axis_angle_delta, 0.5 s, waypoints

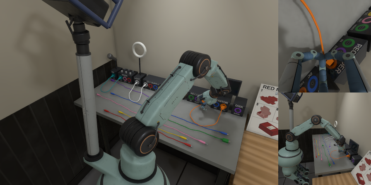R 606 -104 41, 33 42 -85, 84 28 46, 1, tips 0 -10 131, 7 4 135, -7 -3 132. Base. Camera -437 -279 786, 70 46 -54, 52 -85 -4

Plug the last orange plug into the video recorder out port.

position: 0.0 -0.1 0.0; rotation: 0.15 0.39 -0.91 0.5; gripper: 2.3; thumb: 0.0 -0.8 0.1; index: 1.0 0.6 -0.3; middle: -1.2 1.3 0.1
base: 0.0 0.1 0.0
